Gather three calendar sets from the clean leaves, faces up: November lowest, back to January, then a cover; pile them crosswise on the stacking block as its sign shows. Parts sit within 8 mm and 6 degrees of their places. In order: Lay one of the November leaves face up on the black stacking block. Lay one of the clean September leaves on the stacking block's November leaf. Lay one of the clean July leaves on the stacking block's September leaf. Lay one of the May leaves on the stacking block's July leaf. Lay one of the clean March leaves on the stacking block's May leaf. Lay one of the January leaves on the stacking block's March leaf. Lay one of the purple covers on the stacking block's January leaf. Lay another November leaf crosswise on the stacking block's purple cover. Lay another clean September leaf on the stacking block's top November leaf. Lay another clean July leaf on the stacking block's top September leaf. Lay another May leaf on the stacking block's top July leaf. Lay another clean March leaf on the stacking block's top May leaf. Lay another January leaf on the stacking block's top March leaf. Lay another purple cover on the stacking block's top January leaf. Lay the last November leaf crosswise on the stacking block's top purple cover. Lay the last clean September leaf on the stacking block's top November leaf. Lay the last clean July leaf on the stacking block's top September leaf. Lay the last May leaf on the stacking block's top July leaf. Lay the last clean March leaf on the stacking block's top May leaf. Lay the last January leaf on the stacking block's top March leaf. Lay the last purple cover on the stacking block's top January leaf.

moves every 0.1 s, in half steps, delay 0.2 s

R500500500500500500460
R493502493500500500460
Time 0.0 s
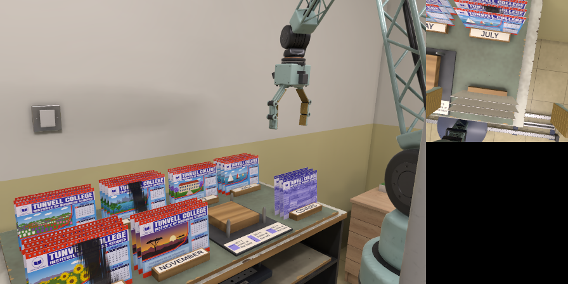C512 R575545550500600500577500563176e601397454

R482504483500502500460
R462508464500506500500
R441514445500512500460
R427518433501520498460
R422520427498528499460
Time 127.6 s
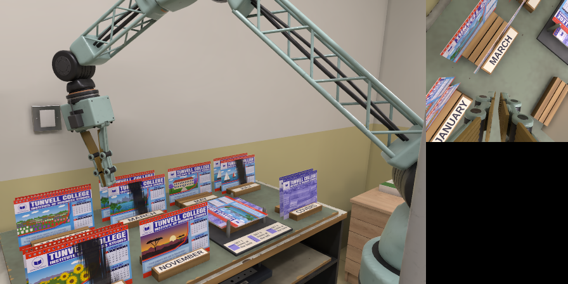C512 R417575471521598497587480454008e500442438

R406498484500538514500
R405500486501536516500
R405502486503534514500
R410506486500526510500
R423508488499516509500
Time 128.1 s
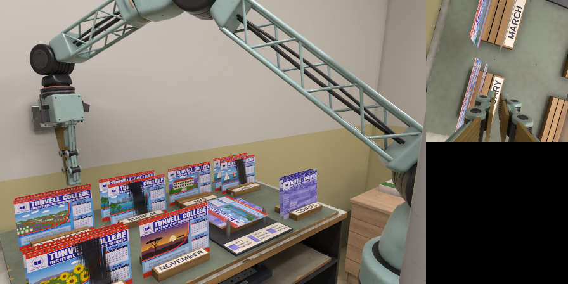C512 R393574466511599493569488428008e491453438

R444508493500508507500
R466506493501504506500
R482504498
hold
R500500500
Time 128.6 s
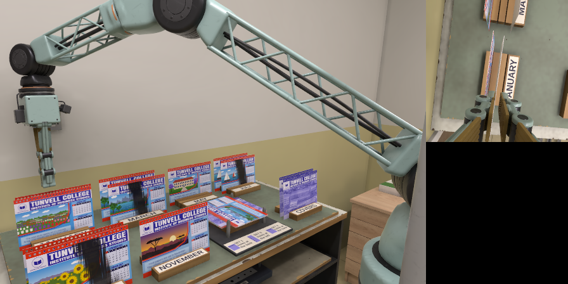C512 R380575464507599493563490423008e484462438

hold
R500502500
R505508503
R510516507
R513524509
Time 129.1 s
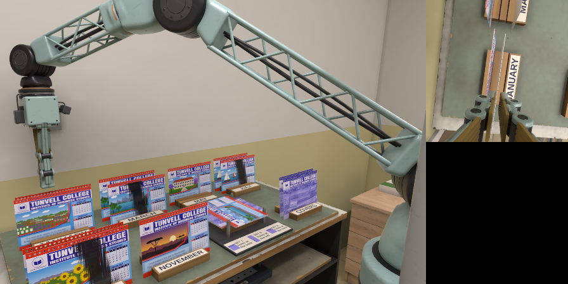C512 R381576465506600493563490423008e484461438

R516530509
R514526507
R511520505
R503512502
R500508500
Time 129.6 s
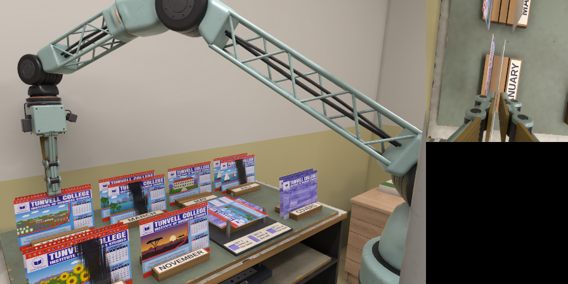C512 R384582466506600492563490423008e485460439

hold
R502500501500500500492
hold
R500500500
hold
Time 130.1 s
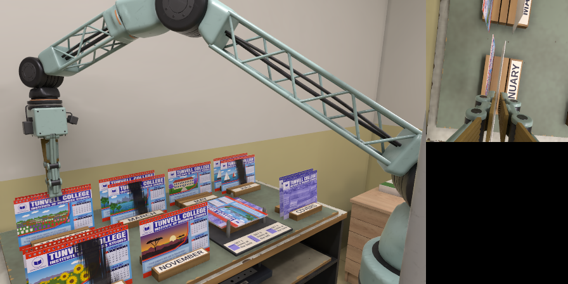C512 R384583466506600492563490423000e485460439

R500498500
R499484502
R499466502
R501446503
R509438501
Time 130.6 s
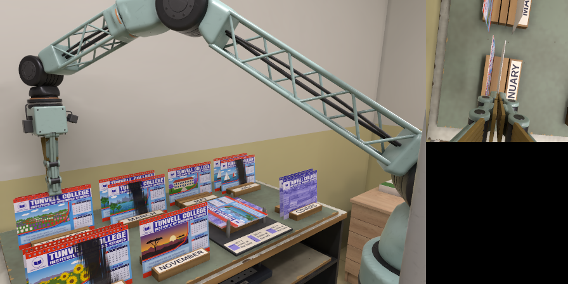C512 R384580467506600492563490423000e486459439

R535444495498496499500
R558460486498490496500
R561476486498488496500
R551488489498488496500
R542498492496488495500
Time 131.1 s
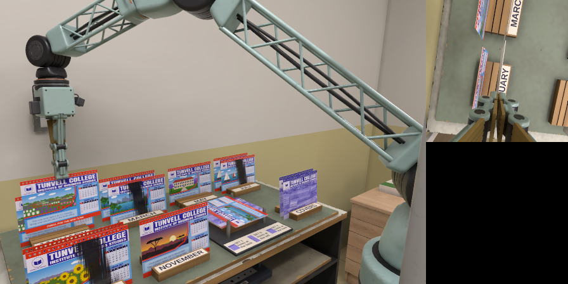C512 R395567465506599492568490427000e495447437

R542498492496486495500
R559498495496480492500
R580494500496472492500
R595492510494466491500
R601490516495462489500
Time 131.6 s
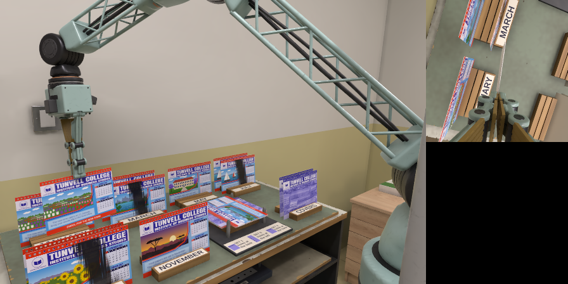C512 R411567464512599491580485442000e502439437

R601492523494462488500
R599492529496462488500
R597492535497462486500
R596490537497462486500
R595492539500462486500
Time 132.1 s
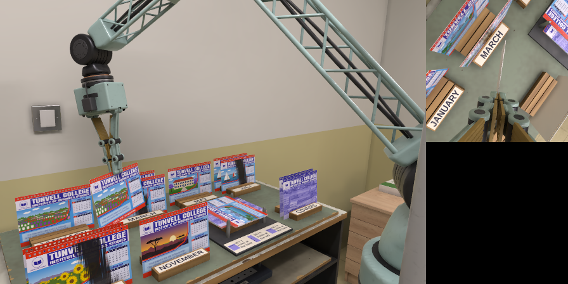C512 R437565471522597493594477473000e514428438

R595492539500462486500
R594492536500462486500
R596492537502462487500
R595494534502462487500
R598492531504462488500
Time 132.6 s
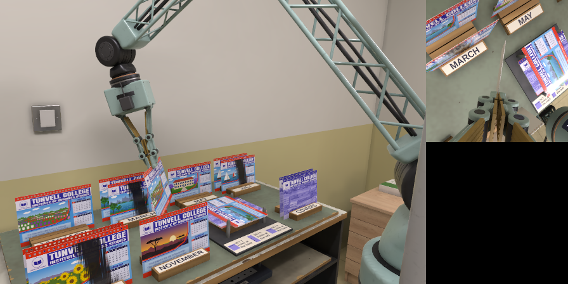C512 R462563482531595502595469506000e525420439

R599492532504462488500
R602492529505462486500
R603494530505462486500
R604496525506462487500
R607500525505462489500
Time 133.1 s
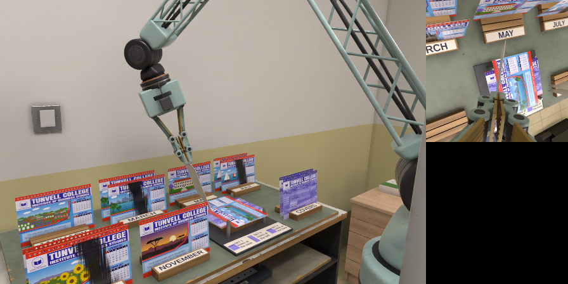C512 R488561490536592516584460537000e539411436

R607506525507464490500
R600520528506472492500
R588534527505480493500
R560546519502488494500
R532550510502494497500
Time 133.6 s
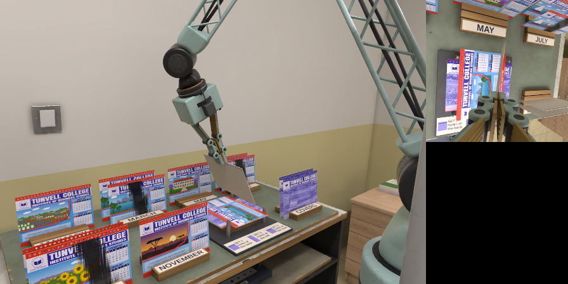C512 R513567497535589529570455555000e552404434

R509542504502498497500
R502528501
R497514501
hold
hold
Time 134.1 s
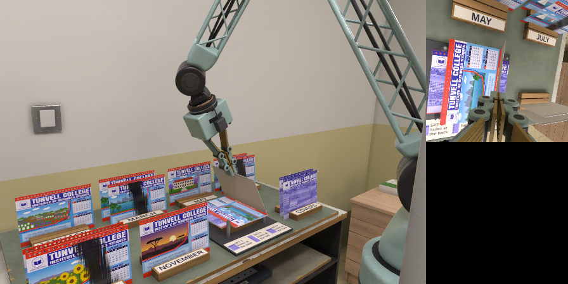C512 R516575497537588530568453556000e547407437

hold
R500500500500500500520
hold
hold
hold
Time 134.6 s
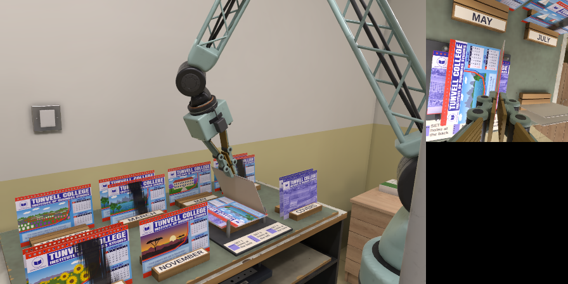C512 R516575497536588530568453556019e548406437

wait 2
R495506497
R488514489
R478528482
R471544478
R468558476
